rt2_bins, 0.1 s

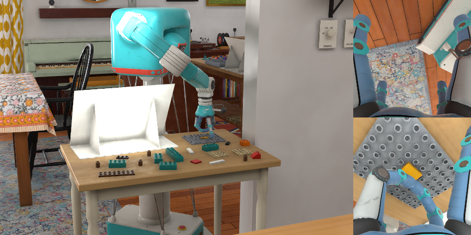R 328 -153 776, 1 -1 -100, -75 -67 0, 0, tips 0 -4 110, 85 0 117, 0 3 110, -83 0 118. L -131 349 477, 7 -3 -100, 97 -22 8, 126, tips 0 73 123, 73 0 123, 0 -73 123, -73 0 123. Base. Camera 1049 -2121 1339, -39 89 -23, 92 40 0

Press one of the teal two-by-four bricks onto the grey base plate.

0 128 128 129 128 128 128 255 128 128 128 128 128 128 128 128 128 128 128 128 128 128 128 128 128 128 0 128 128 128 128 128 128 128 128 128 128 128 128 128 128 128
